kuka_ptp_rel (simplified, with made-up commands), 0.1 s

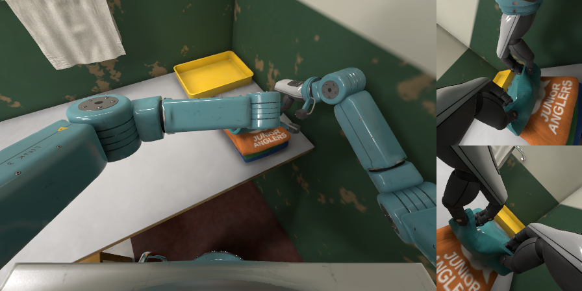R joints 38 27 -24 94 41 -67 -5, 582 -190 141, 14 7 -99, 85 50 16, 2, tips 18 40 123, 22 58 125, 4 57 124. L joints 75 -5 -90 78 24 -84 81, 526 -95 141, 14 7 -99, -99 7 -14, 3, tips 17 -40 122, 21 -59 125, 4 -58 124. Torso joints 330. Base. Head 0 56. Camera 131 0 594, 56 0 -83, 0 -100 0

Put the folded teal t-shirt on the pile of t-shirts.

R: PTP_REL {A1 -0.81, A2 0.33, A3 -0.23, A4 0.68, A5 -0.70, A6 0.08, A7 0.20}
R: GRIP(0.0)
L: PTP_REL {A1 -0.87, A2 0.05, A3 0.07, A4 -0.10, A5 -0.15, A6 0.53, A7 0.46}
L: GRIP(0.0)
